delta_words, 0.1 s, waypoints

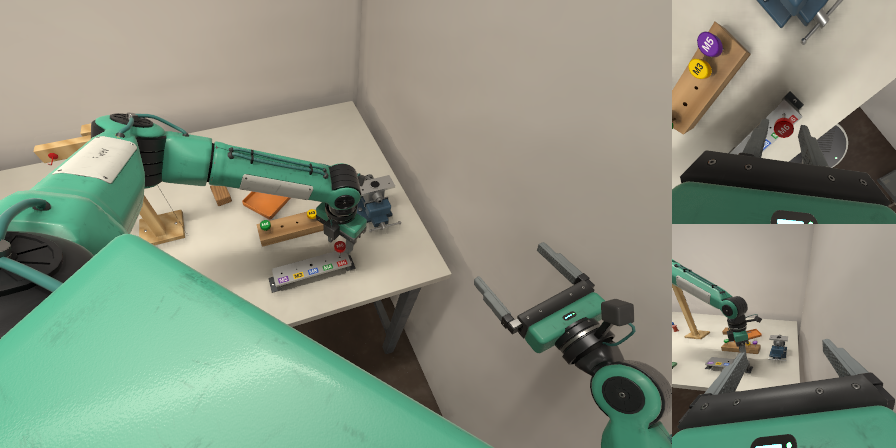R 287 512 281, -37 16 92, 89 -23 40, 110. L 11 745 481, 0 100 0, 79 0 -62, 44. Camera 853, 0 81 58, 100 0 0

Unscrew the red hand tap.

R away 1 tipaway 0 L down 20 tipaway 0
